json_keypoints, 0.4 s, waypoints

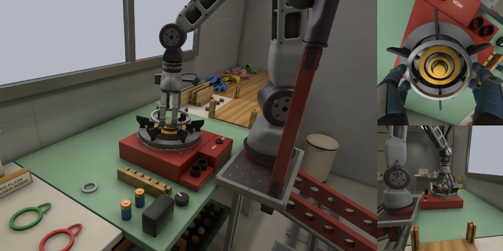R 612 154 158, 0 1 -100, -50 87 1, 126, tips 19 -74 146, 18 70 147, -18 69 147, -18 -72 146. Base. Camera 182 788 486, 44 -79 -43, -85 -52 6
{"arm": {"points": [612.3, 152.8, 278.0, 648.8, 90.2, 157.6, 576.1, 216.9, 158.4], "thumb": [18.6, -73.7, 145.8], "index": [18.4, 70.1, 147.0], "middle": [-18.4, 69.5, 147.2], "ring": [-18.4, -72.5, 146.2]}, "base": [0.0, 0.0, 0.000]}

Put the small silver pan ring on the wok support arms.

{"arm": {"points": [612.5, 152.3, 260.0, 645.7, 95.3, 139.6, 579.4, 210.8, 140.3], "thumb": [17.9, -64.8, 148.6], "index": [18.4, 50.3, 151.6], "middle": [-18.4, 52.3, 151.2], "ring": [-18.4, -49.6, 151.6]}, "base": [0.0, 0.2, 0.000]}
